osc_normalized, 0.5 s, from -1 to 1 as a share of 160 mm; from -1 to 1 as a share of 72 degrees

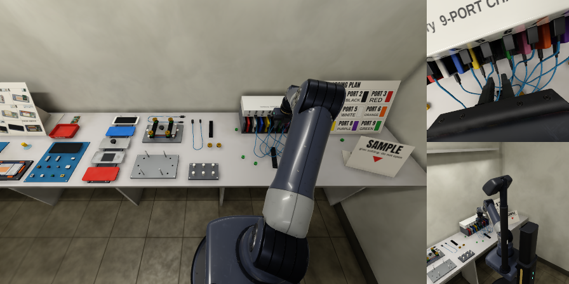R 643 -203 882, 11 0 -99, 0 -100 0, 18. Base. Head 0 52. Camera 17 153 1541, 61 0 -79, 0 -100 0

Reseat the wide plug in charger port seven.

[-0.057, -0.002, 0.124, 0.000, 0.000, 0.000, 0.68, 0.000, 0.000, 0.000, 0.000, 0.000]
